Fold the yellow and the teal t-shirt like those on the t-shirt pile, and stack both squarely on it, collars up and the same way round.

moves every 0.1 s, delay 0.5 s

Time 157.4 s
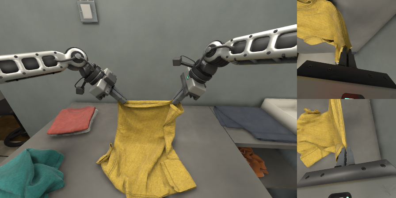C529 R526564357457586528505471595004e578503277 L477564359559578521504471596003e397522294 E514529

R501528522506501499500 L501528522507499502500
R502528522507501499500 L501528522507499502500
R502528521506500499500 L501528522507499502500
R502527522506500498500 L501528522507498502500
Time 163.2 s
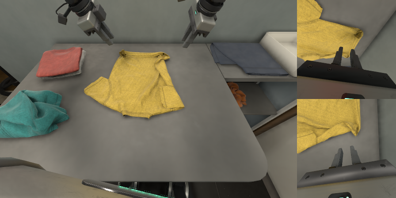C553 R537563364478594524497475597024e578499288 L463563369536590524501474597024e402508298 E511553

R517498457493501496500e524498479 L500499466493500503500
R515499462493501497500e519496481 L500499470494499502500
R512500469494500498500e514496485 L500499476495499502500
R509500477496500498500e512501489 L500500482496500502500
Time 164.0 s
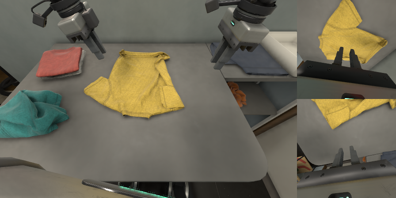C553 R553559325490600503499497600021e599488269 L462560339527596503499497600021e394504289 E511553

B500500501
B501500511
B503500529
B505500545
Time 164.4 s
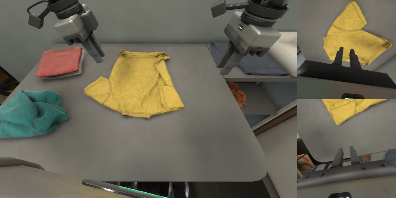C553 R554559321492600500499500600021e603488266 L462560335526597501499500600021e393503288 E511553

L498500500 B506500552
B506500549
R500500500 L500500500 B504500537
B502500519
L501500500
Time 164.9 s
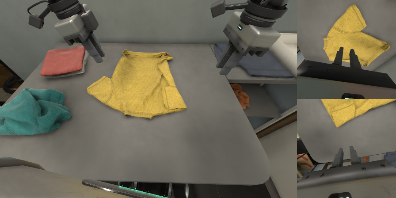C553 R554559321492600500499500600021e601488268 L462559335526597501499500600021e392503286 E511553

hold
R501500500 L501500500
hold
hold
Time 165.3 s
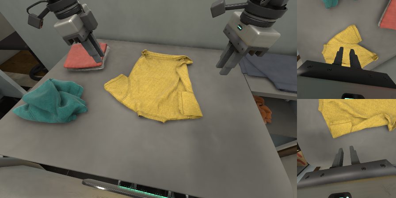C553 R554559321492600500499500600021e602488266 L462560335526597501499500600021e393503287 E511553

E499500
E488500
E470500
E455500
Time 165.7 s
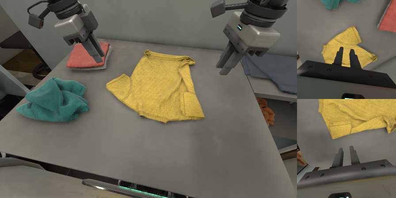C553 R554559321492600500499500600021e602488266 L462560335526597501499500600021e393503288 E511553

E458500
hold
hold
hold
hold
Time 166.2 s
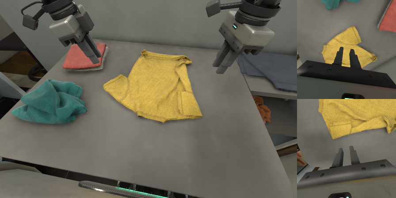C553 R550559323492600500494500600021e601488270 L457560333526597502495500600021e390503283 E508553

hold
hold
hold
R495504499500501499500 L502503499500501501500
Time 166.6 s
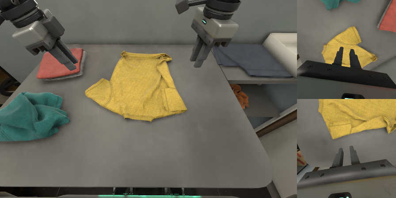C553 R536559329492600499480500598021e594488284 L443560326525597505480500598021e384503266 E500553

R490508497500502498504 L505507497500502501504
R485512495500502497500 L507512496500503501500
R481515494501503496503 L509515494500503502506
R478518494501504495500 L510517494500504503500
R477520493500505495505 L511519493499505503505
R477522493500505495500 L510521494499505503500
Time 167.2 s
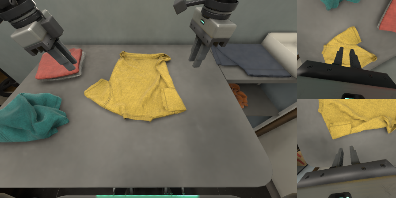C553 R535560329493600499481500598023e592488286 L443560325524597505481499598021e384503267 E500553

R477522494501505494505 L510522494500505503505
R478523494501506493500e463501511 L510523494500506504500
R479524495501506493500e462503510 L509525494499506504500
R482526496501505495500e467509510 L508528495499504503500
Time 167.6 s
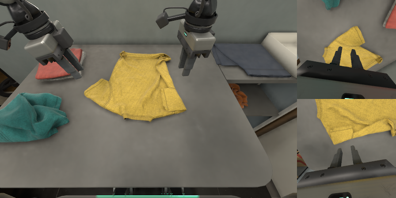C553 R527566327499600500485500599028e585488289 L447566323522597504486499599028e385504269 E500553

R484528498500503497500e474513510 L507530496500503502500
R487526499e481514509 L505529497
R490523499500500500503e490517509 L503526497500501500503
R494518499501500500500e497517508 L502521498500500500500e500515506
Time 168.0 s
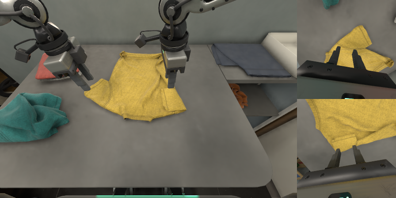C553 R516577324510600500495500600038e566489296 L452577320516599501495500600038e390505276 E500553

R497514499e500513506 L501516499e499514504
R499507500 L500509500
hold
L500500500500500500497
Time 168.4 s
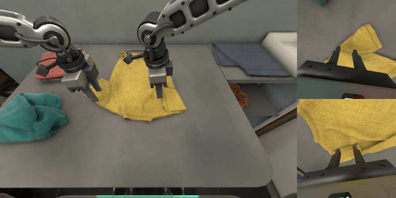C553 R510588323514599500499501600038e558493299 L454589319514599500499500600038e392507280 E500553

R500500500
hold
hold
hold
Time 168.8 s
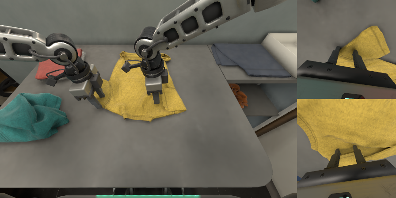C553 R509594322514599500499500600041e557499302 L455596318514599500499500600041e392512282 E500553

hold
L500501500500500500503
L500502500
L500502500500500500497
L500502501500500500495
hold
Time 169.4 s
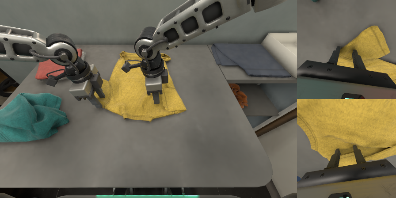C553 R509594322514599500499500600041e557499302 L455596318514599500499500600038e392512282 E500553

L500502501500500500496
L500502502
L500502502500500500496
L500503502
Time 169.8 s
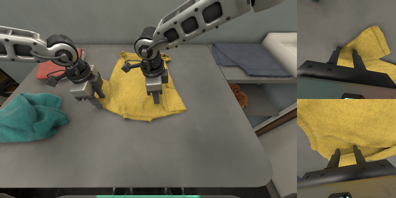C553 R509594322514599501499500600041e557499302 L455596318514599500499500600036e392512282 E500553

L500503501500500500497
L500502501
L500502501499500500496
L500503502
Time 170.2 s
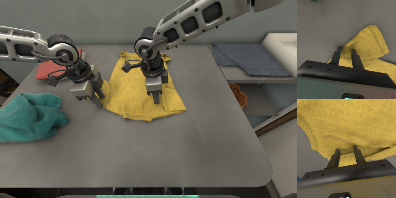C553 R509594322514599501499500600041e557499302 L455597319514599501499500600027e393513282 E500553

L500502501500500500496
L500502502
L500502501499500500496
L500503502
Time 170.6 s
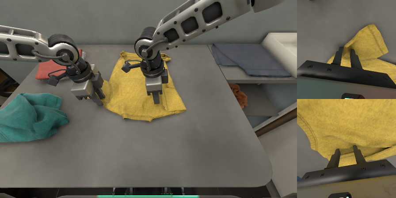C553 R509594322514599501499500600041e557499302 L455597320514599501499499600020e393513283 E500553

L500502501500500500497
L500502501
L500502501499500500497
L500502502
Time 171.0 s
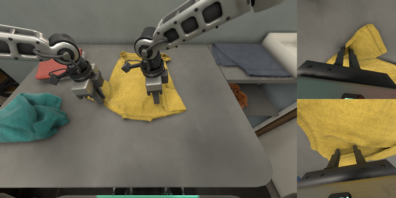C553 R509594322514599501499500600041e557499302 L455597321513599501499500600012e393513283 E500553

hold
L500503501
L500503501
hold
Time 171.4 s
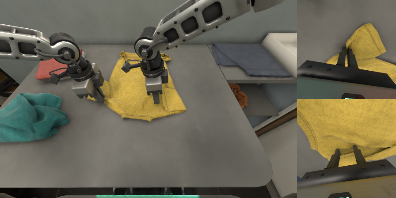C553 R509594322514599501499500600041e557499302 L455597321513599501499500600004e394513283 E500553

hold
hold
R502503501
R504505501
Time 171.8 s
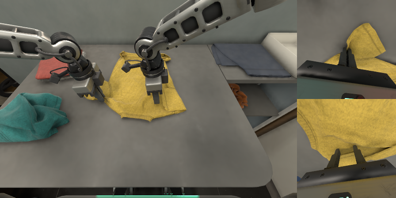C553 R509594322514599501499500600041e557499302 L455597322513599500499500600004e394513284 E500553

R509505502
R512503503500500500497e514504501
R515501503e520508502
R517500504
R517500504
R517500504e518505499
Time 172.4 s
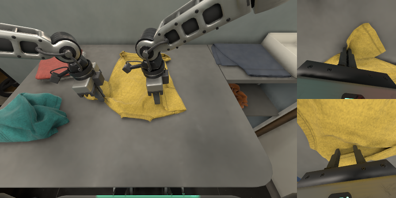C553 R510595323514599501499500600041e558499302 L455597322513599500499500600004e394513284 E500553

R517500504e521508499
R518501504e518506498
R517501504500500500503
R517500504
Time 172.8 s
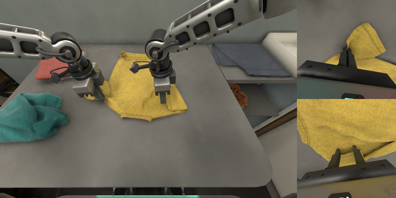C553 R517596324514599501499500600038e566501302 L455597322513599500499500600004e394513284 E500553

R517500505e517505497
R518500505500500499497e520509497
R518501504
R517500504
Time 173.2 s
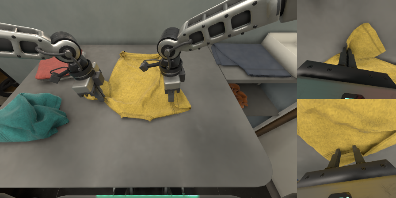C553 R524596326514599501499500600038e574503301 L455596322513599500499500600004e394513284 E500553

R517500504
R517500504
R517500504e515506495
R517500504e519511494
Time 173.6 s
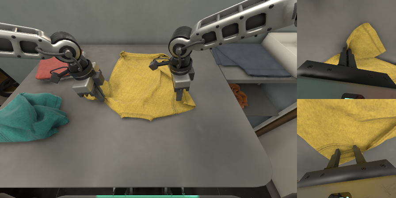C553 R532596328514599501498499600038e581506300 L455597322513599500499500600004e394513284 E500553

R517501504499500500503
R517501505
R517500505500500500497
R518500504
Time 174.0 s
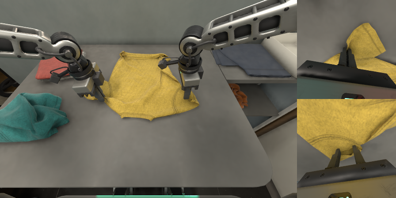C553 R540596330514599501498499600038e588507298 L455597322513599500499500600004e394513284 E500553

R518500504
R517501504e511505494
R516500504e512509494
R514500504e511508494
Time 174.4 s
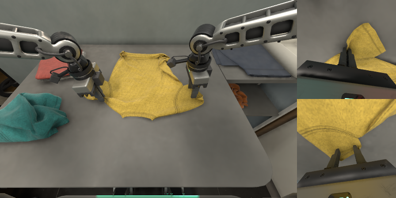C553 R547596331514599500498500600041e594510295 L455596322513599500499500600004e394513284 E500553

R511500503500500500503
R508500502
R504500502
hold
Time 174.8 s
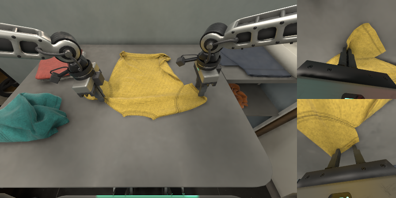C553 R555596333514599500498500600038e599512292 L455596322513599500499500600004e394513284 E500553

hold
hold
hold
hold
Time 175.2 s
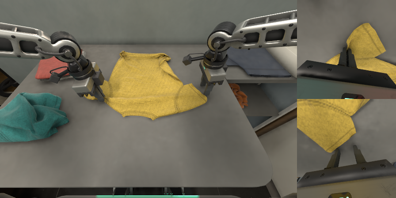C553 R559595334514599500498500600041e601513291 L455596322513599500499500600004e394513284 E500553

R499495499
R499489498500500500497
R496486494
R492487489500501501494
R485492486500501503500
R478498485500500504496
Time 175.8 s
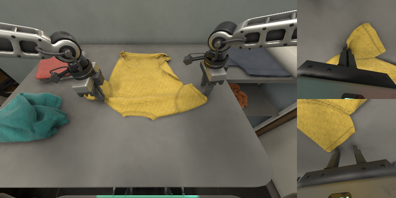C553 R559595334514599500498500600041e602512291 L455596322513599500499500600004e394513284 E500553

R474500485500500504500
R473500485499500504495
R474501485499500503500
R474502486500500503494e490496507
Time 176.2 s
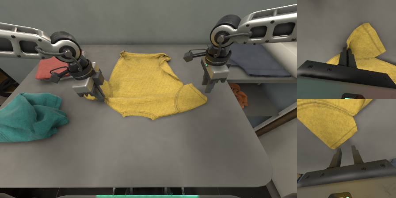C553 R557590331513599501499500600032e603510289 L455596322513599500499500600004e394513284 E500553

R473501486500500504500
R474501486500500504500
R479507488500500503500
R485512492500500502500
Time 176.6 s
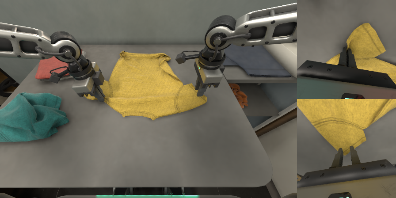C553 R546589324507600500499500600023e600510291 L455596322513599500499500600004e394513284 E500553

R492514496
R497513498499500501497
R499508500
R500503500500500500500
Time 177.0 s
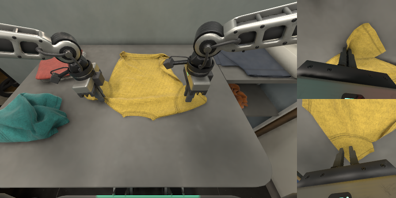C553 R534591318502600500499500600017e596510294 L455597322513599500499500600004e394513284 E500553

hold
hold
hold
hold
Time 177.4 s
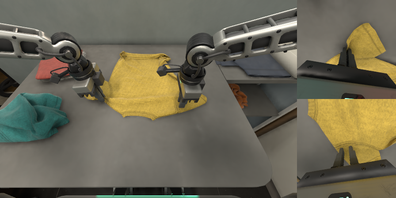C553 R531596316500600500499500600014e594512296 L455597322513599500499500600004e394513284 E500553

L500502500
R500501501
hold
R500501500 L500501500
R500501497 L500501497
R501502492 L501501491
R502502489 L502501486
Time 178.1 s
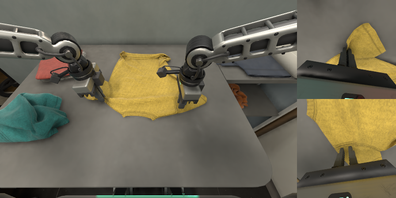C553 R531596316500600500499500600014e594513296 L455597322513599500499500600004e394513284 E500553

R503502487 L502501484
R503502487 L502501484
R502502487 L502501485
R502502487 L502501485
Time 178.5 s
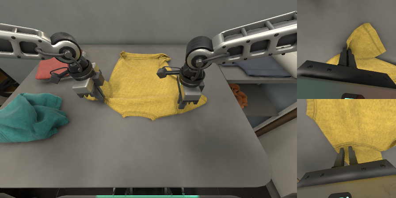C553 R531597314500600500499500600014e594513295 L455597320513599500499500600004e393513283 E500553

R503502487 L502501485
R503502487 L502501485
R502502487 L502501485
R502502487 L502501485
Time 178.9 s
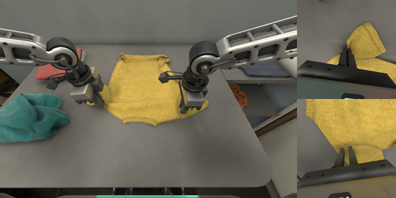C553 R532597309500600500499500600014e596512294 L456597314513599500499500600004e392513281 E500553

R503502487 L502501485
R503502487 L502501485
R503502487 L502501485
R503502487 L502501484
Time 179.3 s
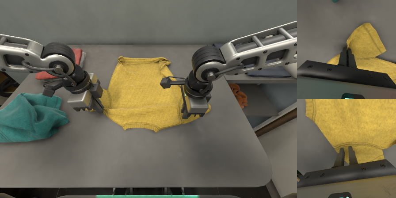C553 R533597304500600500499500600014e598512293 L457597308513599500499500600004e390513280 E500553

R503502487 L502501485
R503502487 L502501485
R503502487 L502501485
R502502487 L502501485
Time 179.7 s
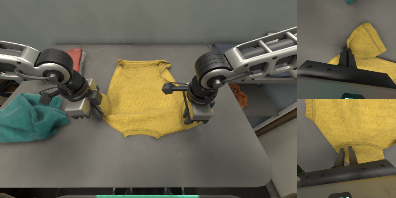C553 R534597298500600500499500600014e600512292 L458597301513599500499500600004e389513278 E500553

R502502487 L502501485
R502502489 L502501488
L501501494500500500500
hold
